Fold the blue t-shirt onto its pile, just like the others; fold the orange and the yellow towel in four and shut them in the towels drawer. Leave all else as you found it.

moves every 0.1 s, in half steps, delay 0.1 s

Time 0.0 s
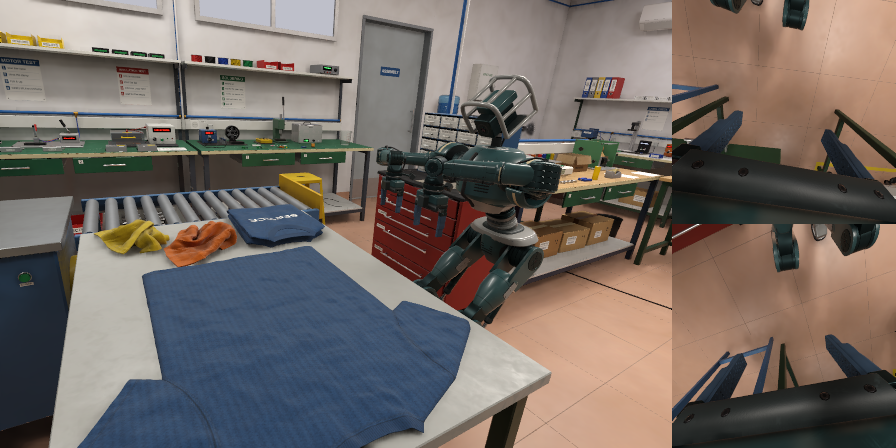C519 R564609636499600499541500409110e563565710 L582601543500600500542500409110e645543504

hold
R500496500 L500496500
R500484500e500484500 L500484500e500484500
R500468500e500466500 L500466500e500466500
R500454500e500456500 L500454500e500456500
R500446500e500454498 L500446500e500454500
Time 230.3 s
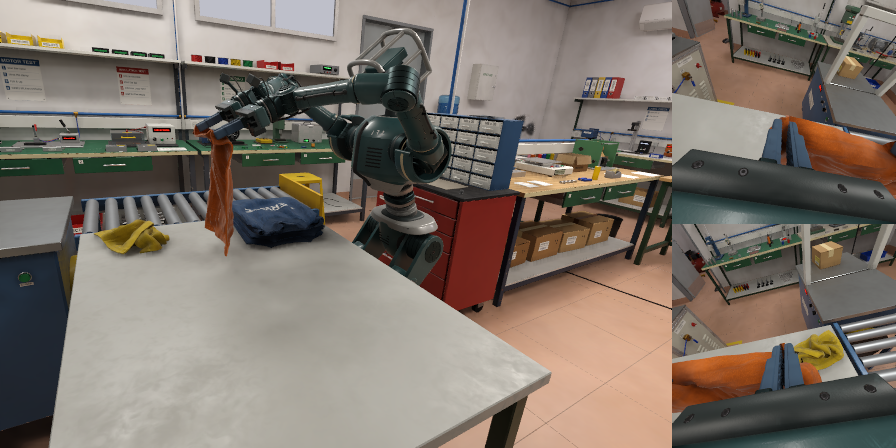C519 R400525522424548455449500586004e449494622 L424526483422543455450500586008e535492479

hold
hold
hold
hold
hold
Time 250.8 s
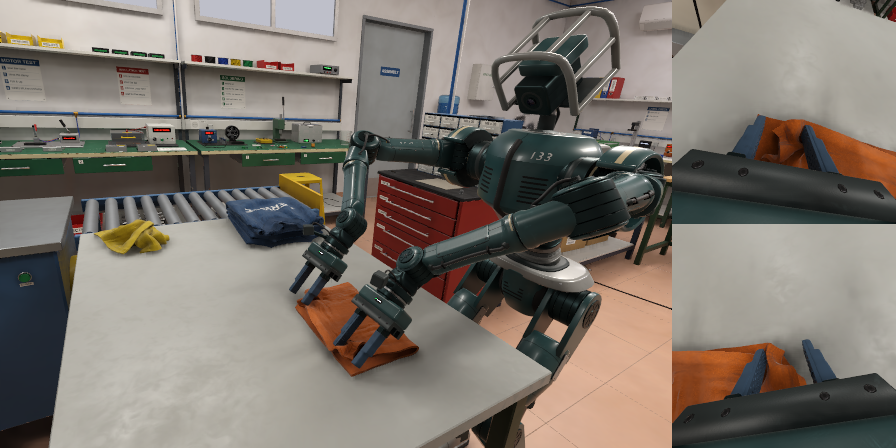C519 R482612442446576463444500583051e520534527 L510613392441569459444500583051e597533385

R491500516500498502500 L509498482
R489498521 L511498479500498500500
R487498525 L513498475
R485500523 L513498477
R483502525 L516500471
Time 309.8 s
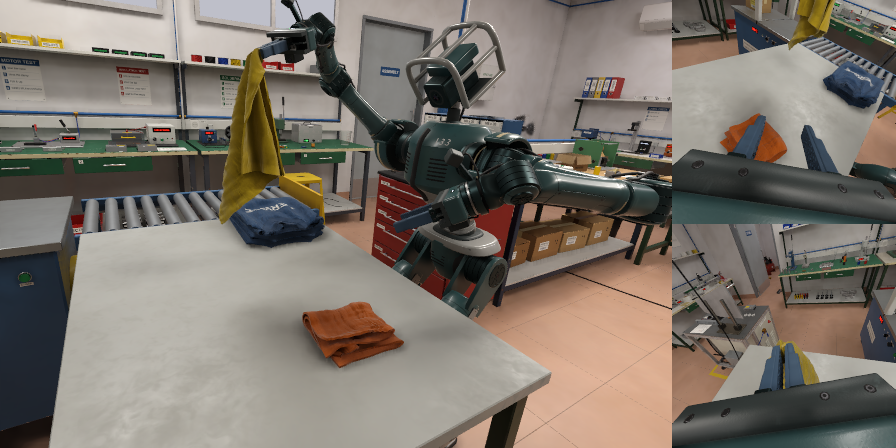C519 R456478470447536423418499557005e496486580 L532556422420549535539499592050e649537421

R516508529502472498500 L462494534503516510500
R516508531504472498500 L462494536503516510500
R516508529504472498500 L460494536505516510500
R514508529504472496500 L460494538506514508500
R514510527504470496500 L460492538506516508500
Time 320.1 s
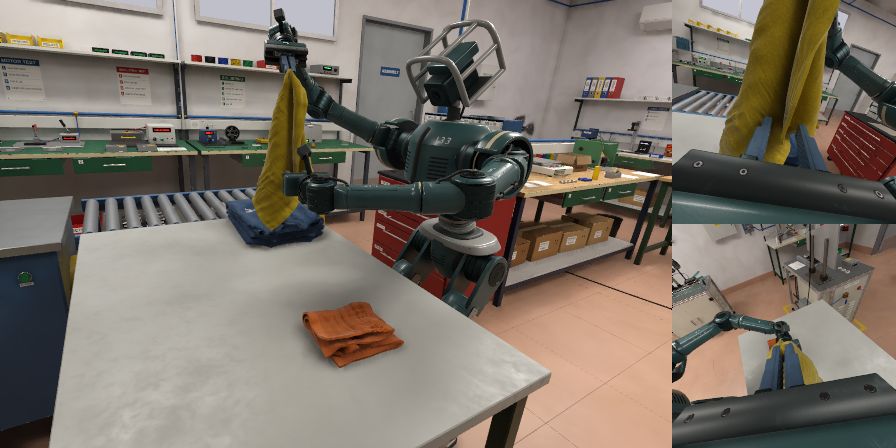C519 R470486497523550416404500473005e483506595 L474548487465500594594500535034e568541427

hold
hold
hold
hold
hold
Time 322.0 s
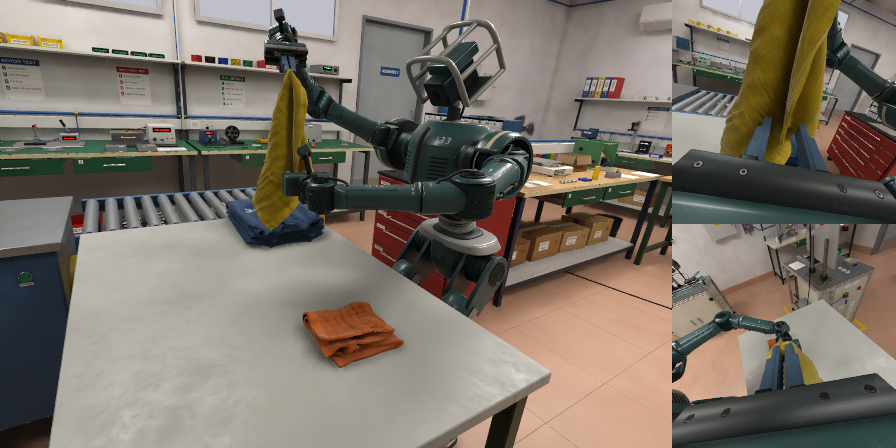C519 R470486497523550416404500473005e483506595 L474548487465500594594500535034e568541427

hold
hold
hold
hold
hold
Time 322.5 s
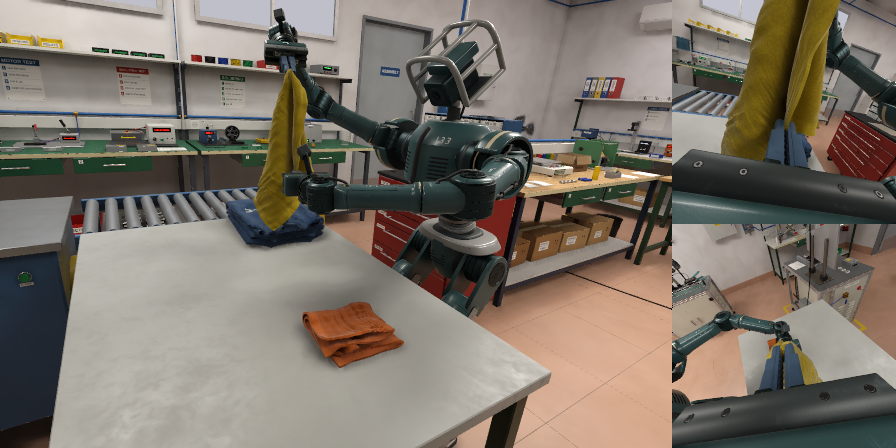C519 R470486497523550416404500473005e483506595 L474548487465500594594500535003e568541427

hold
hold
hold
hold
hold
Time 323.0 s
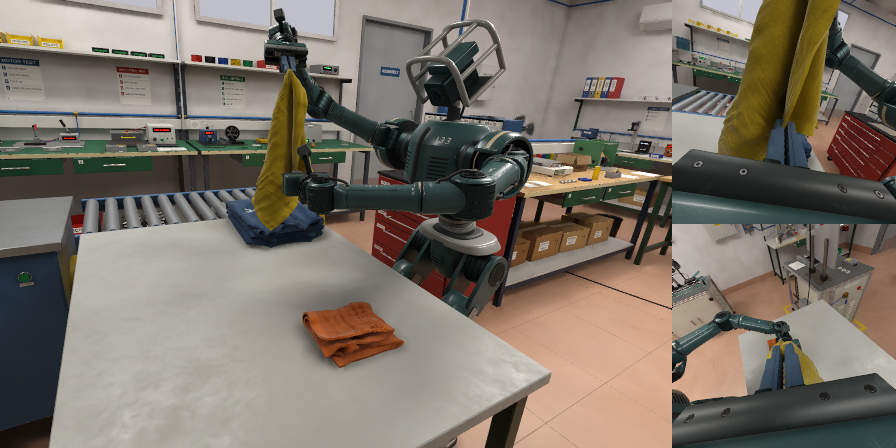C519 R470486497523550416404500473005e483506595 L474548487465500594594500535003e568541427

hold
hold
hold
hold
hold
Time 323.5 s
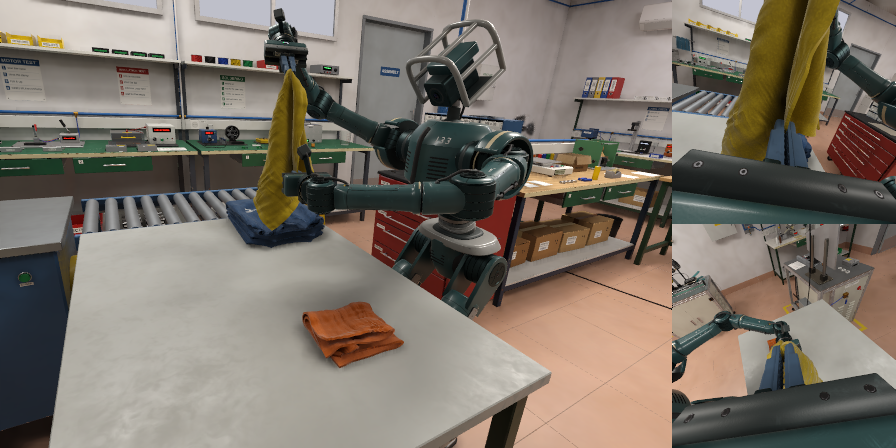C519 R470486497523550416404500473005e483506595 L474548487465500594594500535003e568541427

hold
hold
hold
hold
R498504502502498500500 L505500490494498498500
R496508502504496500500 L509500480486498495500
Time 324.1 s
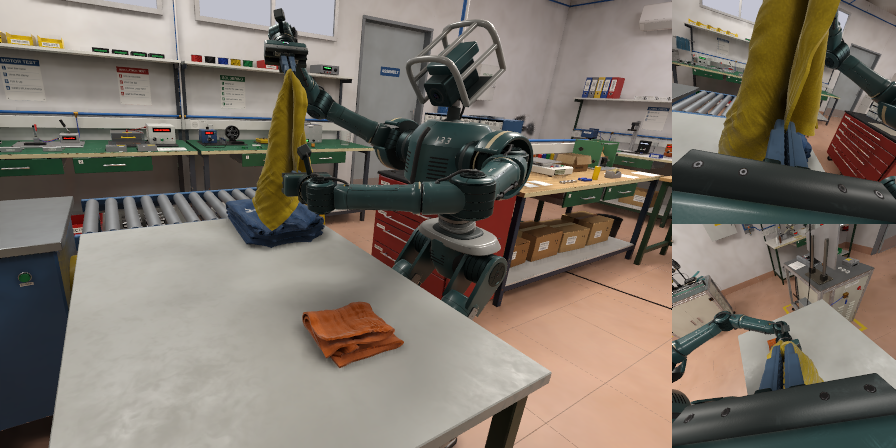C519 R470486497523550416404500473005e483506595 L474548487465500594594500535003e568541427

R494514504504494500500 L514496469478498493500
R492516506504494502500 L518496463474498491500
R490518507506492502500 L518494459473496488500
R490518505506492502500 L518494459471496488500
R490520505506492500500 L518492459471496488500
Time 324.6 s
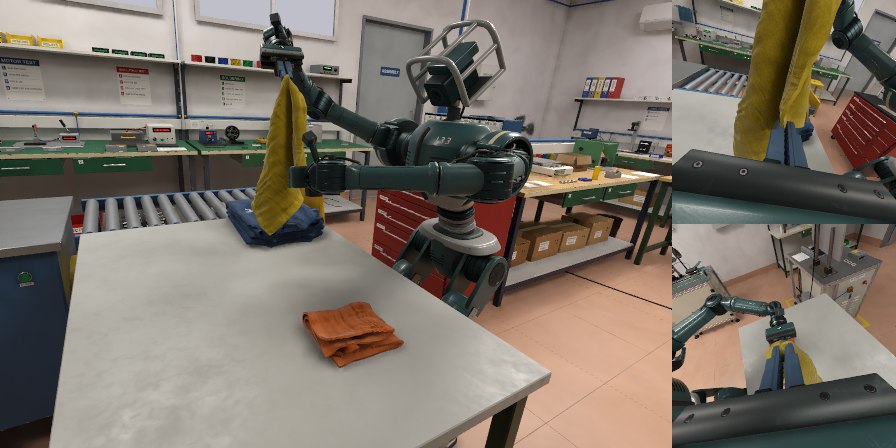C519 R468490498527554420405500468005e482507594 L479547478463523590592500538003e573531423

R490520505506492502500 L518492461473496488500
R490520505506494502500 L518488461473496486500
R490520505506494502500 L518484461473496486500e512442507
R488522507506494502500 L516480459471496486500
R488522507504494502500 L514478461471496486500
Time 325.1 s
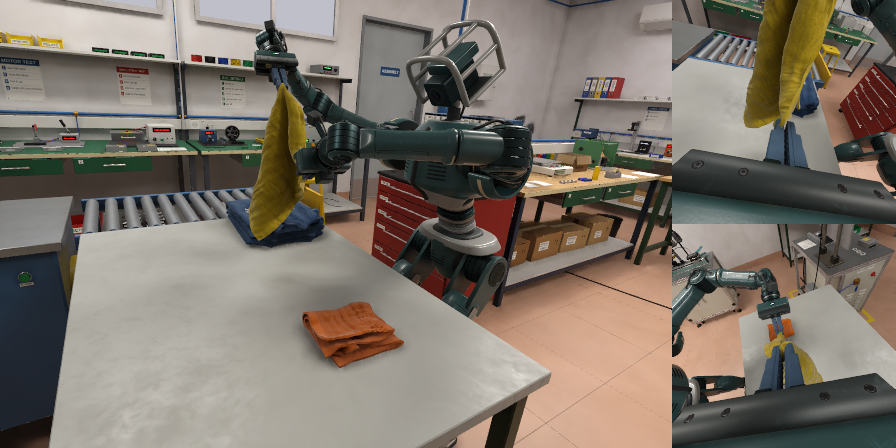C519 R464495500530558424407500463005e482508591 L484543467464549579591500541003e578517423

R490524507504494502500 L514476463473494486500
R490524507506494502500 L514472465473494488500
R490524507506494502500 L514470467473496488500
R490524505504494502500 L512470471473496486500
R490526505504494502500 L507470476473496484500
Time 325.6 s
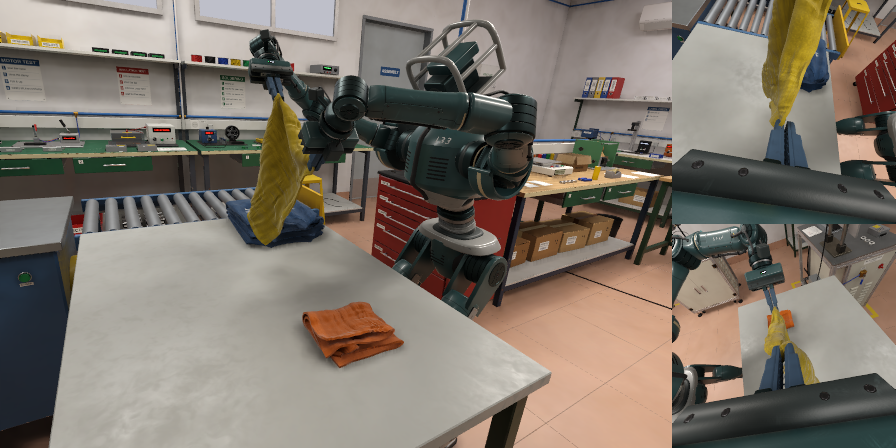C519 R462501501532562428409500459005e481510590 L487537458468570564589500545003e579505427

R492526506506492502500 L507470478473496484500
R494526506506494502500 L507468480473496486500
R494528504506494502500 L505466480473496486500
R492530506504494502500 L505464482473496484500
R492530506504494502500 L505462484473496484500
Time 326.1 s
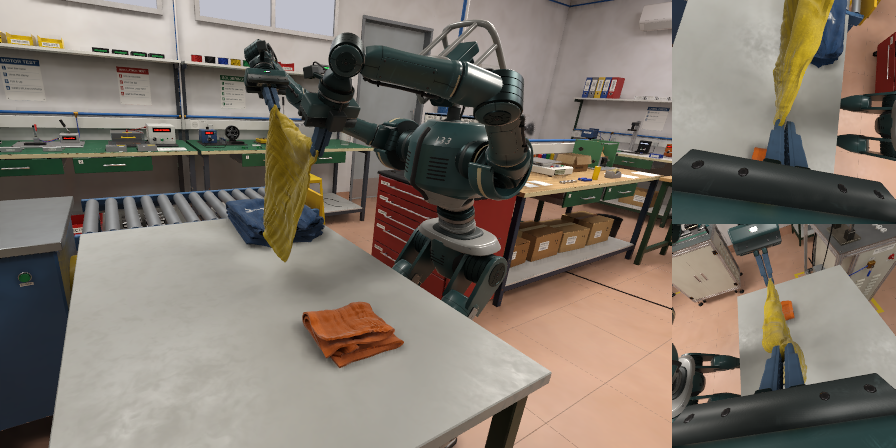C519 R459508502534566433411500455005e481512589 L489528452476587543588500548003e575495435

R494530504506494502500 L503460486473496486500
R496530504506494502500 L503460486475496487500
R496526502504494502500 L501468490479498489500
R496518502 L500476496484498491500
R498508502502498500500 L500486498
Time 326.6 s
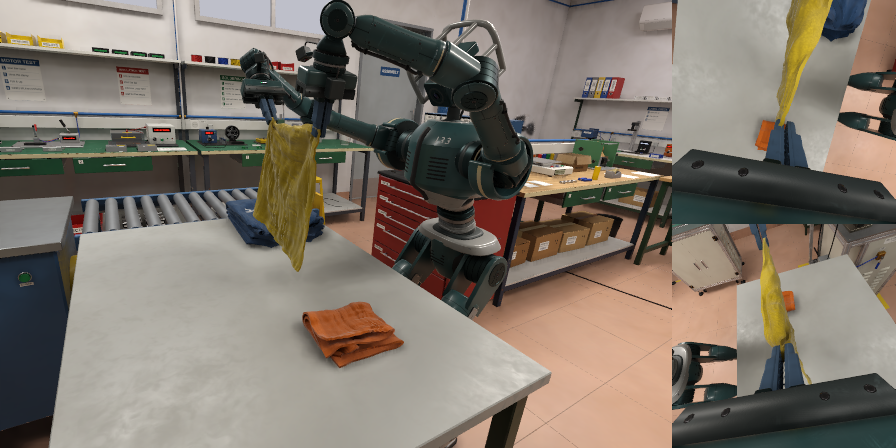C519 R457516503536569438413500450005e480514588 L490518448488597520587501550003e567489448

hold
R502500500
hold
R500500500
hold
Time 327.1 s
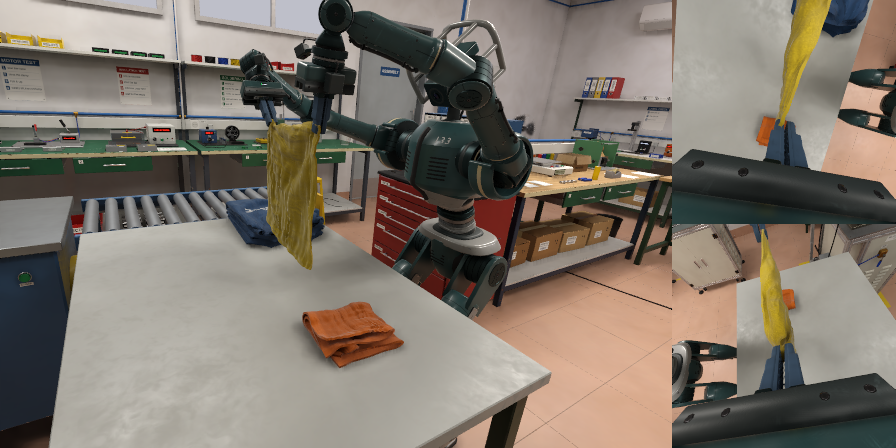C519 R457517504536570438413500450005e480515588 L490517448489598518586500551003e566488450

R500500500500498500500
hold
hold
hold
hold
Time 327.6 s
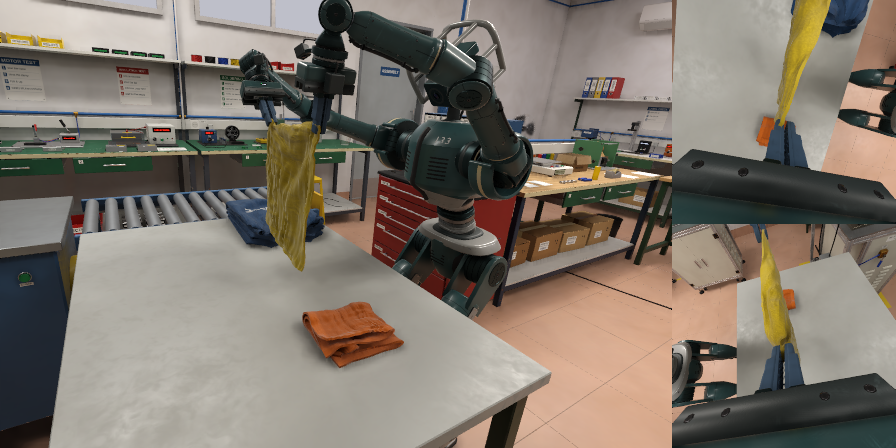C519 R457517504536570438414500450005e480515588 L490517448489598518586500551003e566488450

hold
hold
hold
hold
hold
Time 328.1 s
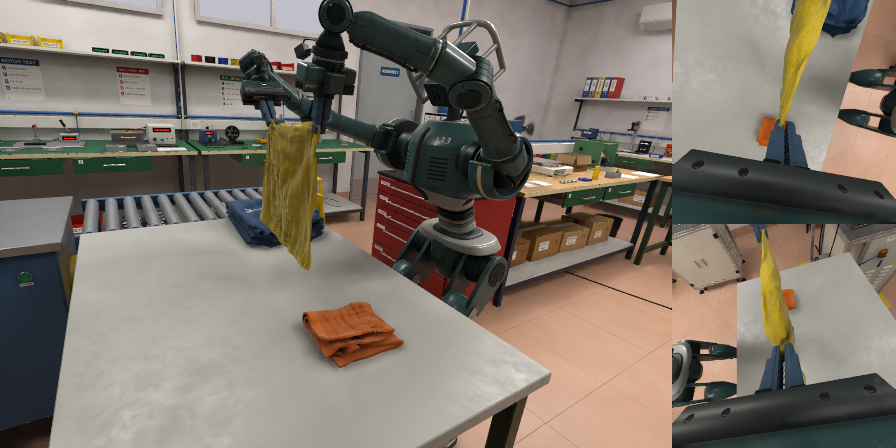C519 R457517504536570438414500450005e480515588 L490517448489598518586500551003e566488450

hold
hold
hold
hold
hold
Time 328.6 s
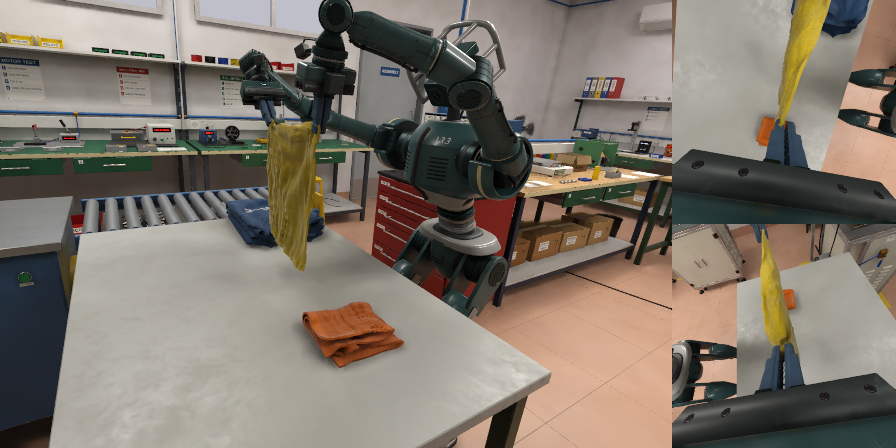C519 R457517504536570438414500450005e480515588 L490517448489598518586500551003e566488450

hold
hold
hold
hold
hold
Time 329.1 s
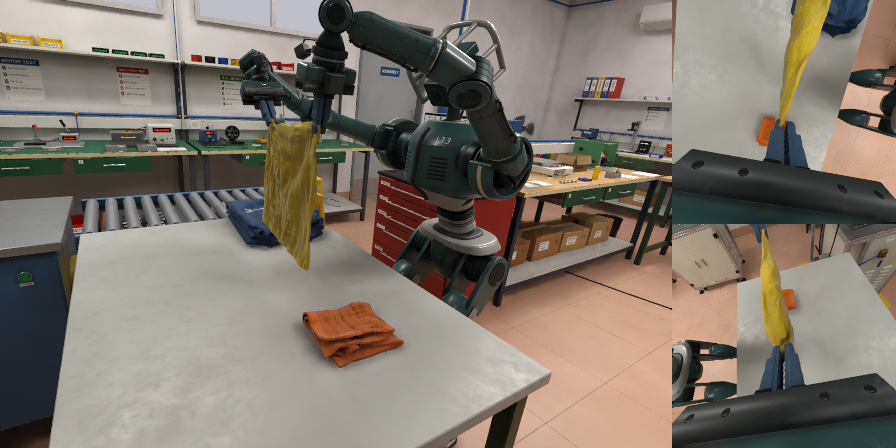C519 R457517504536570438414500450005e480515588 L490517448489598518586500551003e566488450

hold
hold
hold
hold
hold
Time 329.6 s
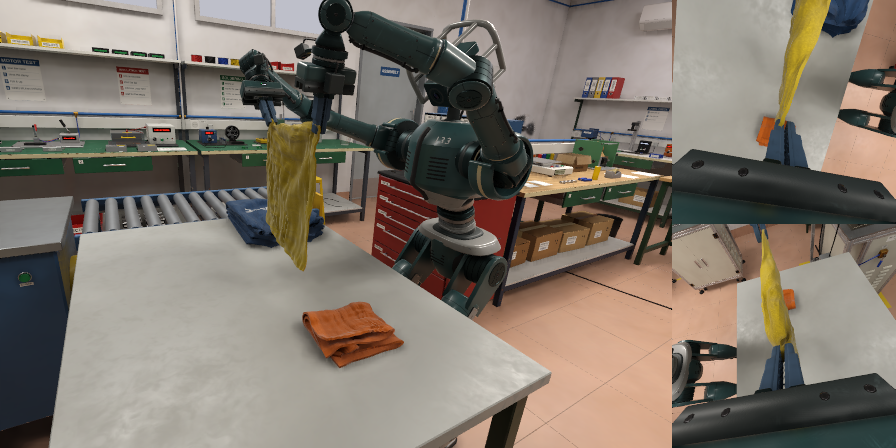C519 R457517504536570438414500450005e480515588 L490517448489598518586500551003e566488450

hold
hold
hold
hold
hold
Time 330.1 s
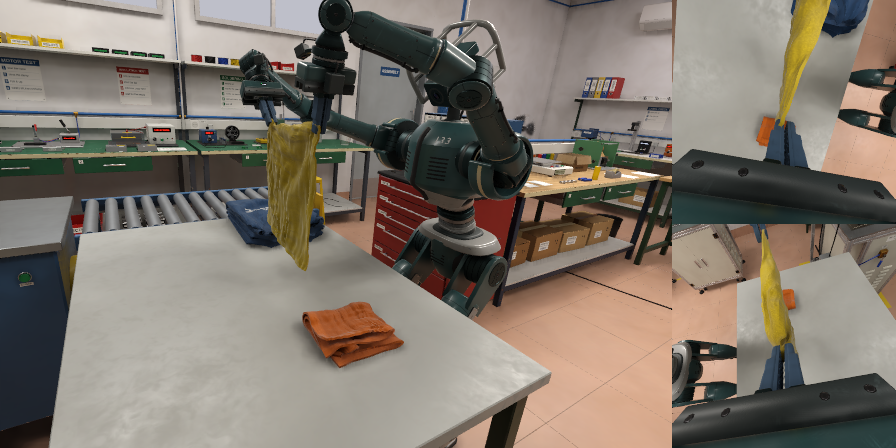C519 R457517504536570438414500450005e480515588 L490517448489598518586500551003e566488450

hold
hold
hold
hold
hold
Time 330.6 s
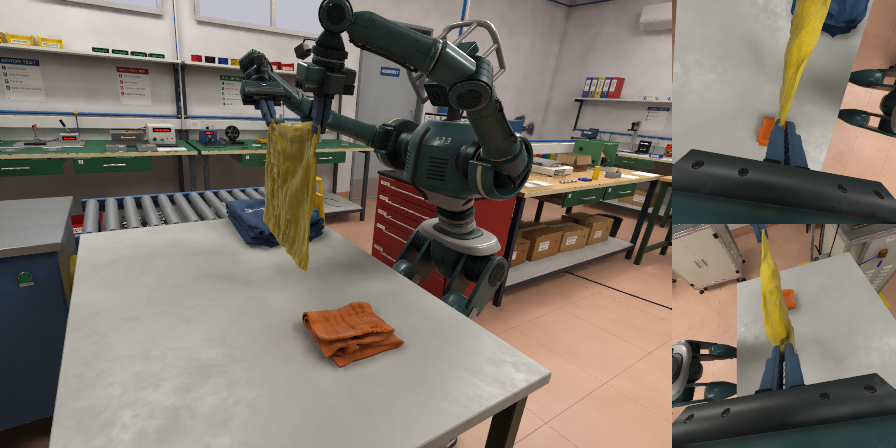C519 R457517504536570438414500450005e480515588 L490517448489598518586500551003e566488450

hold
hold
hold
hold
hold
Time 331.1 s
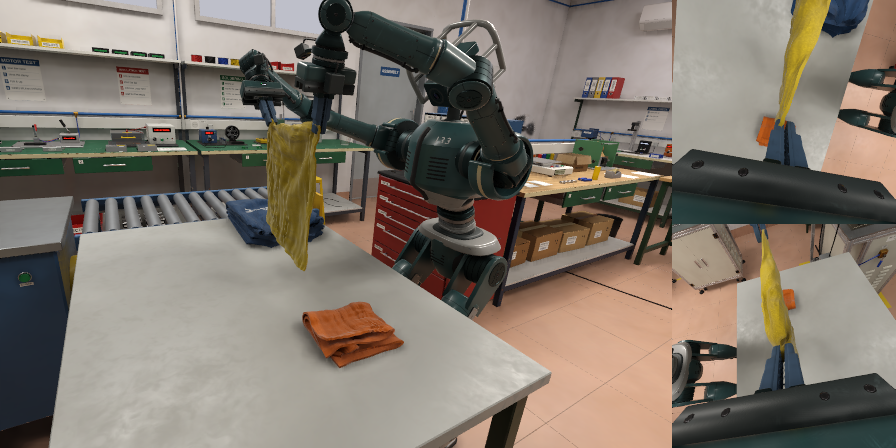C519 R457517504536570438414500450005e480515588 L490517448489598518586500551003e566488450

hold
hold
hold
hold
hold
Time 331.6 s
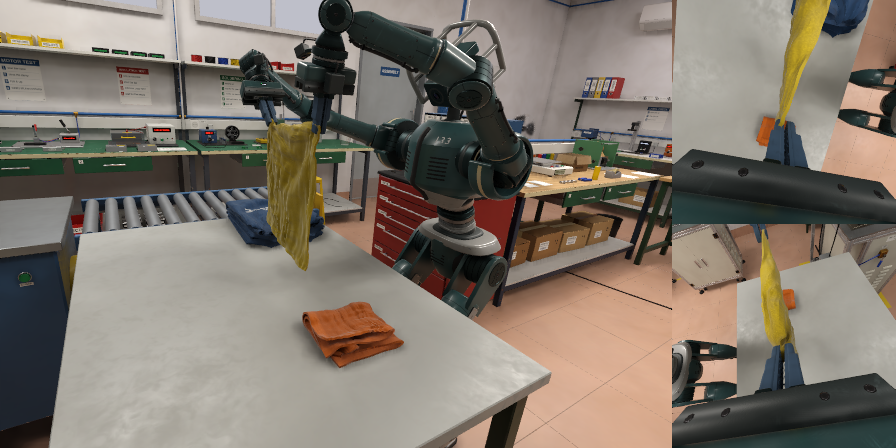C519 R457517504536570438414500450005e480515588 L490517448489598518586500551003e566488450

hold
hold
hold
hold
hold
R502514500496500498500 L500496504
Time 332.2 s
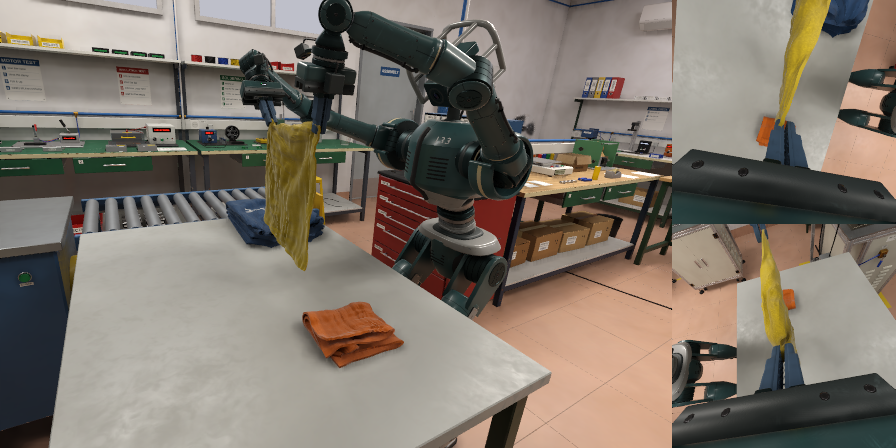C519 R457517504536570438414500450005e480515588 L490517448489598518586500551003e566488450

R506528498490500495500 L500492508504500502500
R508546498484498491500 L499484512506500504500
R512554495481498489500 L499480514508498504500
R515558491479498487500 L499480516510498505500
R517556489479498487500e498550534 L497480518510500505500
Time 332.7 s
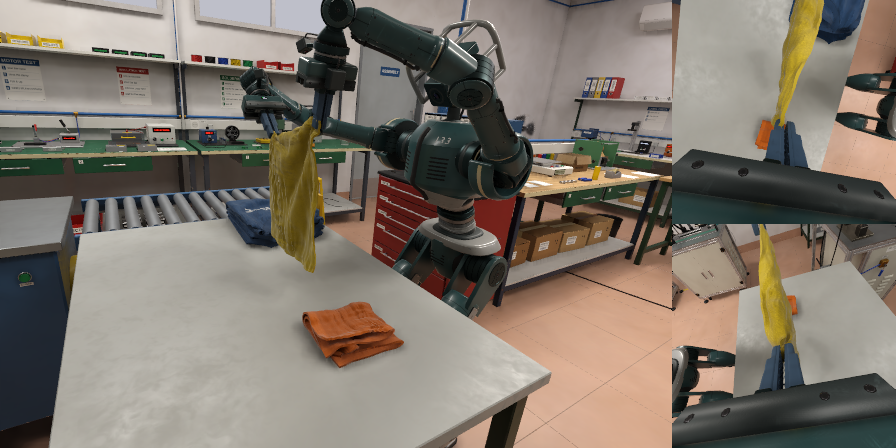C519 R459526503540561432414500450005e478524595 L490514450487597522586500551003e566488450

R519552487479498487500e502552532 L497478518510500505500
R521550485479500489500e503552524 L499478520510500507500e506490502
R521548485481500489500 L499480520510500507500
R523542483479498487500 L499478518510498505500
R523542479479498487500 L499478518510498505500
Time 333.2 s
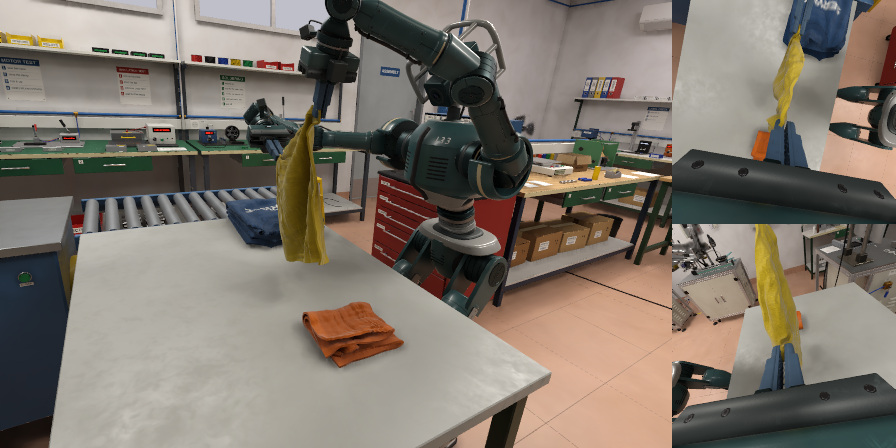C519 R463538499545544422414500449005e478538603 L489509455483594529586500550003e567486450

R525540475479500487500 L499478520510500505500
R530536470479500487500 L499478520510500507500
R532534466479498487500 L499478520508500506500
R534532462479498487500 L499478520508500504500
R536530462479500489500 L497478522510498505500
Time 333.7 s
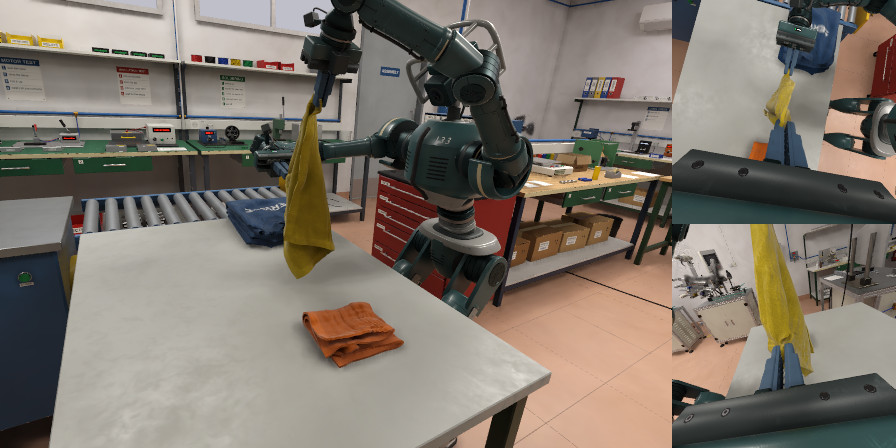C519 R471550492550519416414500449005e480552603 L489502461478590538586500551003e568485450

R530522468482500491500 L497482518508498504500
R521516477488500493500 L499486512506500504500
R511510489494500496500 L500490506
hold
hold
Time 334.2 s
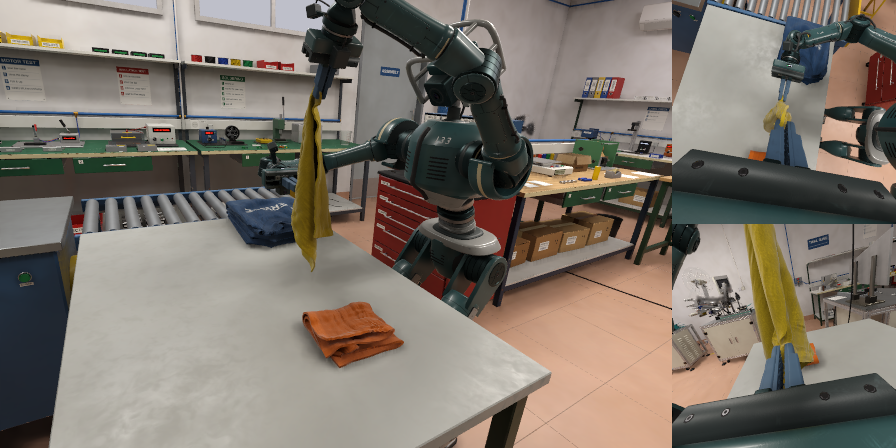C519 R477555484551503414414500449005e482562599 L489499465475587543586500551003e569485451

R500502502
hold
hold
hold
hold
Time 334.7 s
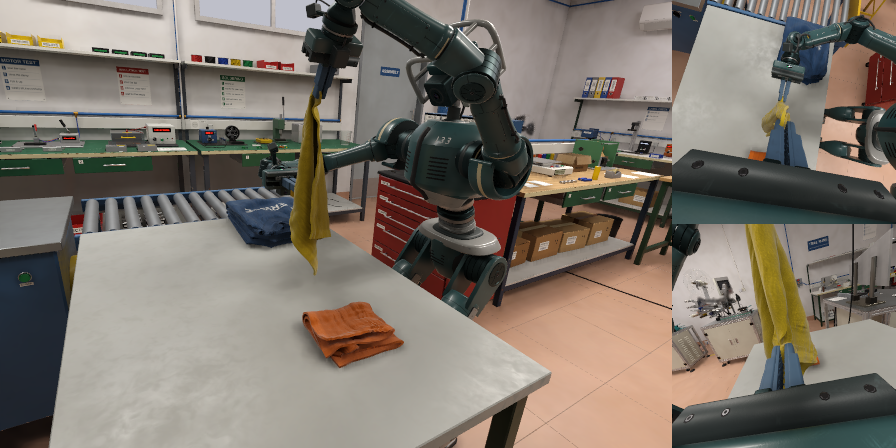C519 R477555484551502414414500449005e482563599 L489499465475587543586500551003e569485451

hold
hold
hold
hold
hold
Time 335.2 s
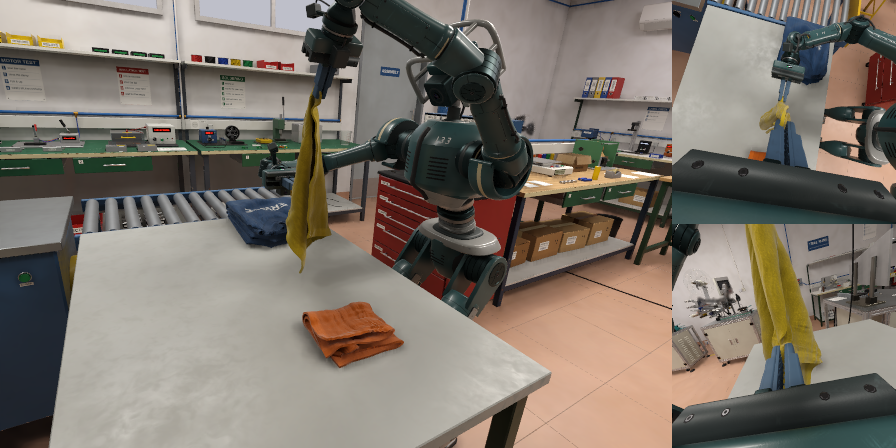C519 R477555484551502414414500449005e482563599 L489499465475587543586500551003e569485451

R500502502502500502510
R500504502502498502517
R498504504
R498502504502500502519
R496502506
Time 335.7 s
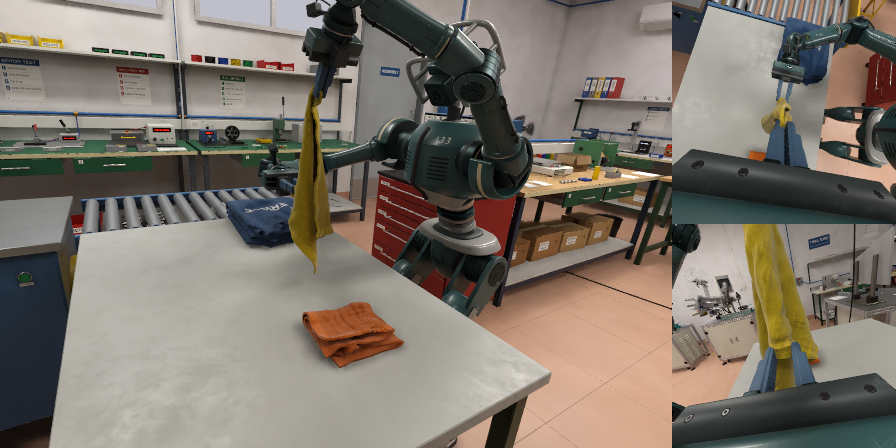C519 R477555484551503414414500449022e482562599 L489498465475587543586500551003e569485451

R498502506502500500518
R496502508 L500500500
R493504512
R480510531
R469514550
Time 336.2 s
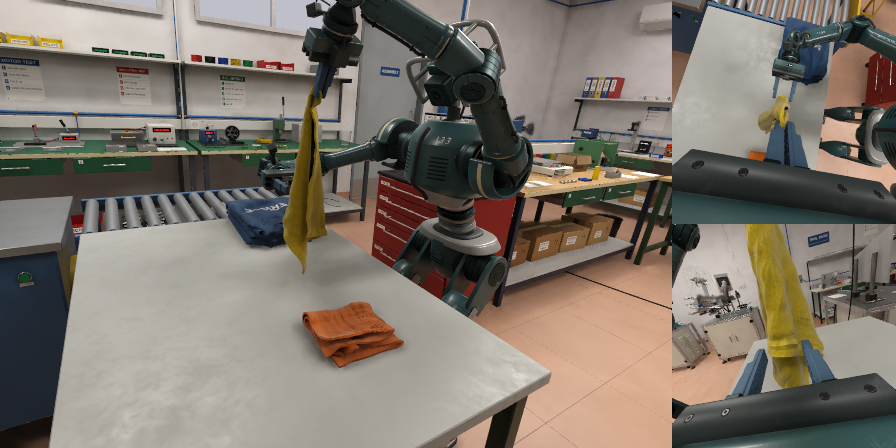C519 R476556486551505414414500449048e483562600 L489498465475587543586500551003e569485451

R467516554
R473514547
R484508527
hold
hold
